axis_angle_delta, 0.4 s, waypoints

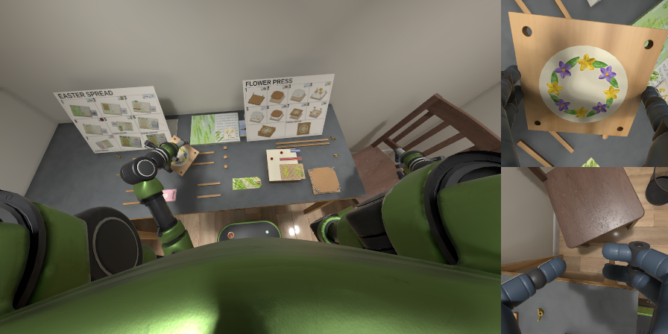R 327 -653 141, 24 -41 -88, -97 -13 -20, 34, tips 0 -26 130, 12 25 130, -12 24 130. L 460 278 144, 43 7 -90, 72 -62 30, 125, tips 0 71 145, 12 -72 146, -12 -72 146. Base. Camera 91 -6 781, 41 -3 -91, -9 -100 0

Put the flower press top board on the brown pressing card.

right position: 0.0 0.0 0.0; thumb: 0.0 0.0 0.0; index: 0.0 -0.1 0.0; middle: 0.0 0.0 0.0
left position: 1.0 -17.4 0.0; rotation: -0.16 -0.04 -0.99 19.8; gripper: 11.0; thumb: 0.0 -1.5 0.4; index: 0.0 1.4 0.3; middle: 0.0 1.2 0.3
base: 0.0 0.0 0.0
